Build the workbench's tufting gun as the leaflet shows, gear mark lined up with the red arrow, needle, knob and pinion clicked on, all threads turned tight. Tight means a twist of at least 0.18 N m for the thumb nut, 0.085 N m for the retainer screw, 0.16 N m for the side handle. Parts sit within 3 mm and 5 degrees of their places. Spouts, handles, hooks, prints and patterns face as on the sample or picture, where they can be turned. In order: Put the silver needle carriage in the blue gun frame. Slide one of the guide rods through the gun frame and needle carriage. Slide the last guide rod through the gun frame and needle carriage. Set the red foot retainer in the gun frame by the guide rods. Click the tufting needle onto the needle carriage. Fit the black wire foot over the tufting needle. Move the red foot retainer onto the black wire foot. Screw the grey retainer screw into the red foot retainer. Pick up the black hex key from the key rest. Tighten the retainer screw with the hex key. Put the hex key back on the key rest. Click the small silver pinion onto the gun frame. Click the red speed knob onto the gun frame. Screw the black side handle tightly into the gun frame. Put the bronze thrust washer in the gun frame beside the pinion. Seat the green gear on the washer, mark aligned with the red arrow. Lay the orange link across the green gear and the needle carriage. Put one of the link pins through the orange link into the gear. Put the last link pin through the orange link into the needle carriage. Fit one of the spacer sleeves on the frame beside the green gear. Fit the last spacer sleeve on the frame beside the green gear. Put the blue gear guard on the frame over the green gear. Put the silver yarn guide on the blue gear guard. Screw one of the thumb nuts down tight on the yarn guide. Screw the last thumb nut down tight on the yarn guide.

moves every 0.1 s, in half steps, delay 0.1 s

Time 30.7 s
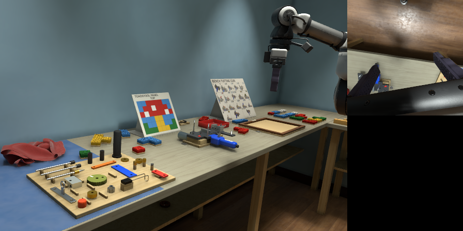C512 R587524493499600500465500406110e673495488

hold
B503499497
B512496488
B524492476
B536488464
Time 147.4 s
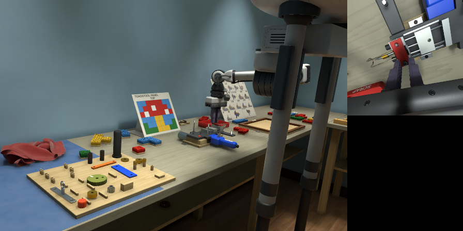C512 R558582606500600500427500432015e641512571

R500500500500496500500
R500500500500500500485
hold
hold
hold
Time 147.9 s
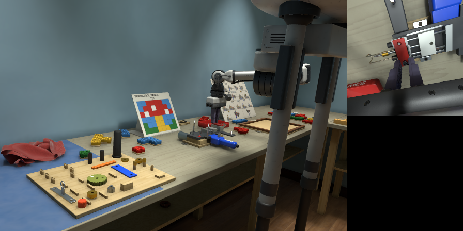C512 R558582606500600500430500428012e641512571

hold
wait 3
R500500500500546500500
R500500500500590500500e498506502
R500500500500612500500
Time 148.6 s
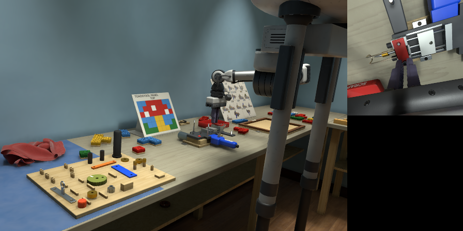C512 R558582606500600500423500436009e641511571

R500500500500614500500
R500500500500616500500
R500500500500616500500
R500500500500614500500e500502500
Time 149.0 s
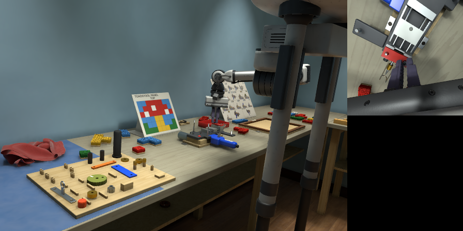C512 R558582607500600500401500511009e641512571

R498500500500614500500
R498500500500614500500
R498500500500614500500e498502502
R498500500500616500500
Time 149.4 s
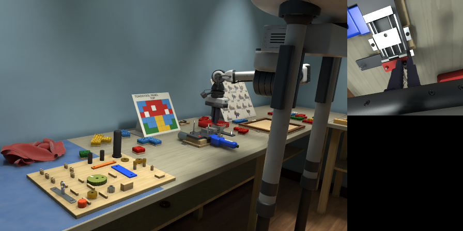C512 R559582606500600500439500579009e641511571

R498500502502616500500
R498500502502614500500
R498500502502614500500e500500500
R498500502502616500500
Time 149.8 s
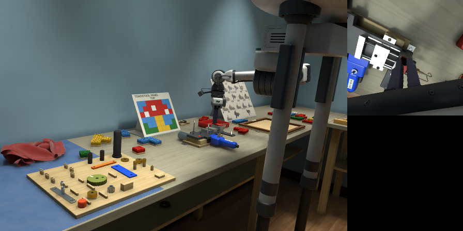C512 R559582606501600500515500599009e641511571

R498500502502616500500
R498500502502614500500
R497500503500614500500e502506500
R497500503500614500500
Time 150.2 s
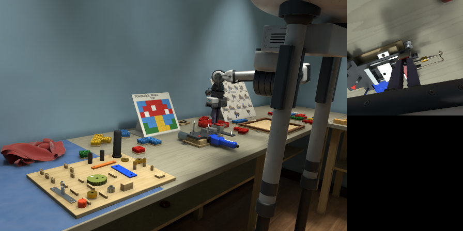C512 R558582606500600500582500557009e641511571

R497500503502616500500
R499500504502616500500
R499500504502614500500
R499500504502614500500
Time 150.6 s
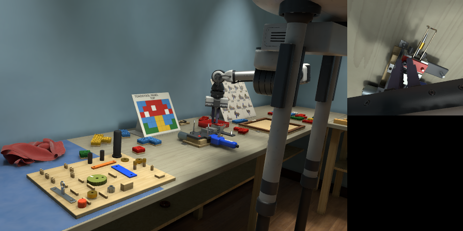C512 R558582606500600500598500480009e641511571

R499500504502608500510
R500500502500570500506e500506500
R500500502500528500500
hold
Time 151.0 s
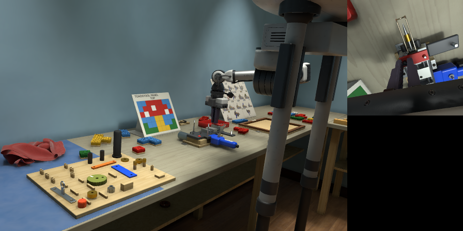C512 R558582606500600500563500422017e641511571

R502498500502494498500
R500500500500456500500
R500500500500414500500
R500500500500390500500
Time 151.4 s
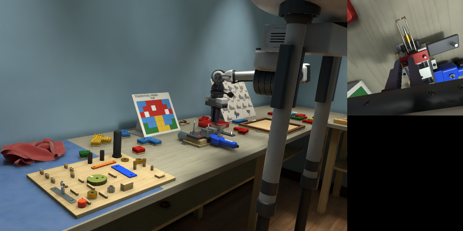C512 R558582606500600500569500428015e641511571

R500500500500384500500
R500500500500384500500
R500500500500386500500
R500500500500386500500
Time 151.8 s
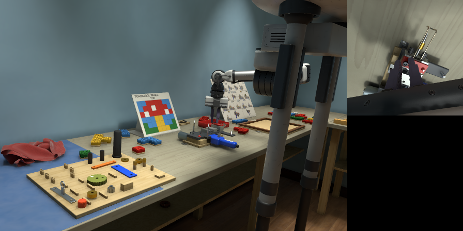C512 R558582606500600500600500499015e641511571

R500500500500384500500
R500500500500384500500
R500500500500386500500
R500500500500386500500e500508500
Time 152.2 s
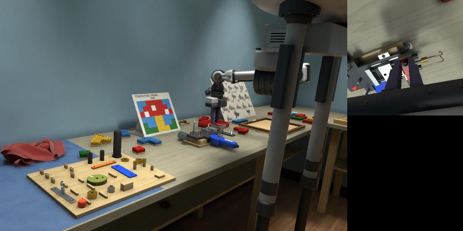C512 R558582606500600500570499572015e641511571

R500500500500386500500
R500500500500384500500
R500500500500384500500
R500500500500386500500
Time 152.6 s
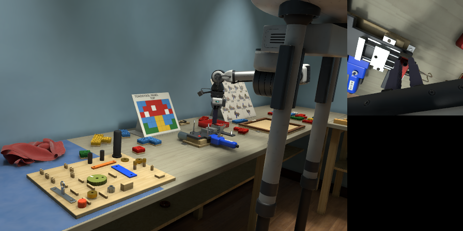C512 R558582606500600501497499600015e641512571

R500500500498386500500
R500500500498386500500
R500500500500384500500
R500500500500384500500
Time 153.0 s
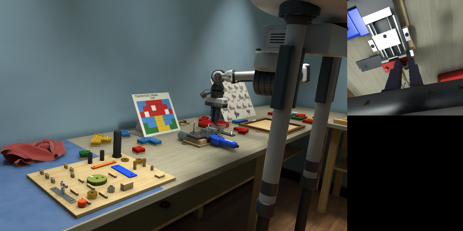C512 R558582606500600500426500567015e641512571

R500500500500386500500
R500500500500386500500
R500500500500386500500
R500500500500384500500
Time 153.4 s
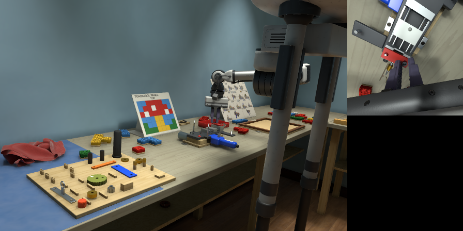C512 R558582606500600501400500492015e641511571

R500500500500392500500
R500500500500430500500
R500500500500472500500
hold
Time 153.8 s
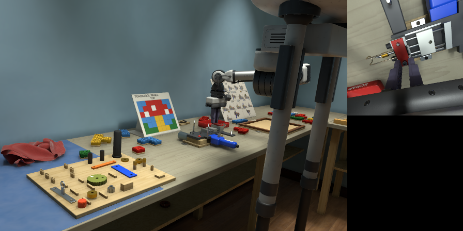C512 R558582606500600501428500430015e641511571

R500500500500500500485
hold
hold
hold
R500500500
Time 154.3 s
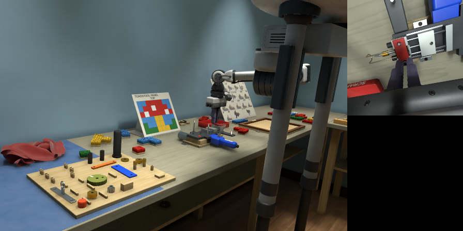C512 R558582606500600501430500429009e641511571

hold
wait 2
R500500500498546500500e498506502
R500500500498590500500
R500500500500614500500
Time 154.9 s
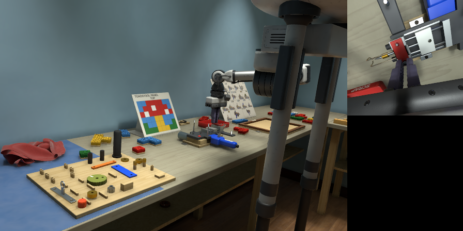C512 R558582606500600500417500444009e641512571

R500500500500614500500e500500500
R500500500500614500500
R500500500500616500500
R498500500500616500500e498502502
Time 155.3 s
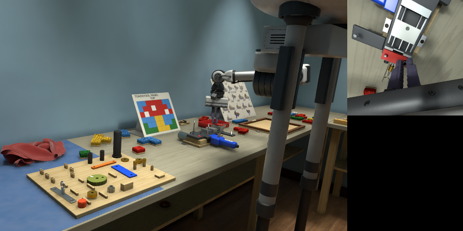C512 R558582607500600500402500521009e641512571

R498500500500616500500
R498500500500614500500
R498500500502614500500e498502502
R498500500502616500500
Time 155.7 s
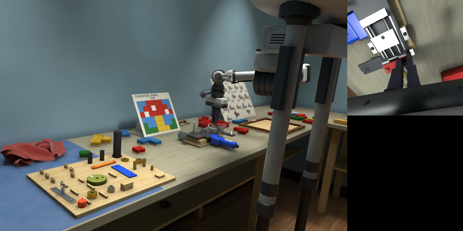C512 R559582606500600500448500585009e641512571

R498500502500616500500
R498500502500616502500
R498500502502616500500
R498500502502616500500
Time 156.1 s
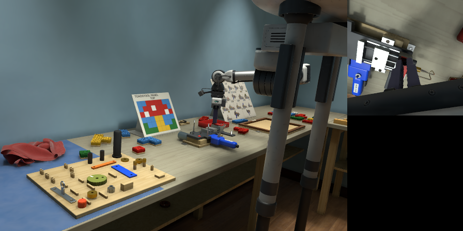C512 R559582606500600500526500596009e641512571

R498500502502614500500e500504500
R498500502502614500500
R498500502500616500500
R500500502500616500500
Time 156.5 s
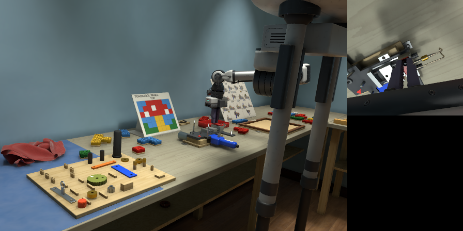C512 R558582606501600501588499548008e641512571

R500500500500616500500
R500500500500616500500e500504500
R498500500500610500500
R498500500500572500500
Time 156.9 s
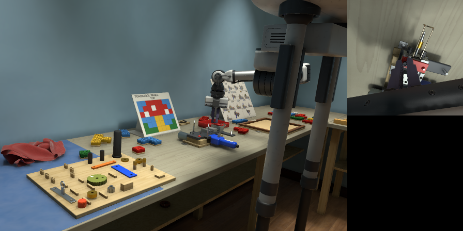C512 R558582606500600500595500470009e641511571

R498500500500530500500
hold
hold
R498500500500498500510
R498500500502498500507
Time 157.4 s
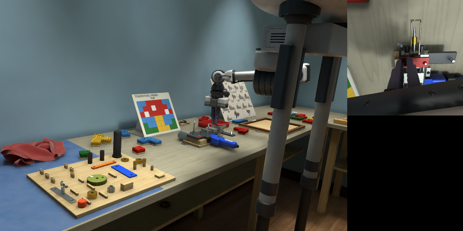C512 R558582606501600500586499449009e641511571

hold
R498500500500500502500
hold
hold
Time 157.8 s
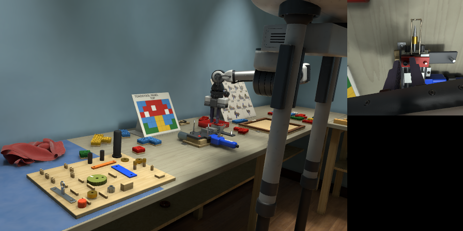C512 R558582606500600500586500449016e641511571

hold
hold
R500480500
R500458502
R496438509
